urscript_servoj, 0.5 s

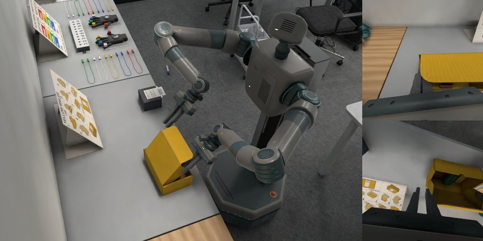R joints 100 29 -111 135 -139 86 110, 585 -90 178, 70 4 -72, -7 100 -1, 19. L joints 102 34 -125 133 30 -78 122, 616 167 132, 73 2 -69, 10 -99 7, 2. Torso joints 720. Base. Camera 1030 894 1427, -31 -58 -75, -90 43 4
servoj([1.7370, 0.4980, -1.9342, 2.3594, -2.4224, 1.5050, 1.9249]) # right
rq_move(217) # right
servoj([1.7751, 0.5984, -2.1825, 2.3128, 0.5267, -1.3688, 2.1374]) # left
rq_move(251) # left
set_torso([0.720])
set_base([0.000, 0.000, 0.0000])

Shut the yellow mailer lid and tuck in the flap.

servoj([1.9191, 0.6260, -1.9434, 2.2379, -2.0459, 1.1271, 1.2817]) # right
rq_move(207) # right
servoj([1.7720, 0.5972, -2.1834, 2.3119, 0.5214, -1.3706, 2.1398]) # left
rq_move(255) # left
set_base([0.000, 0.000, -0.0002])
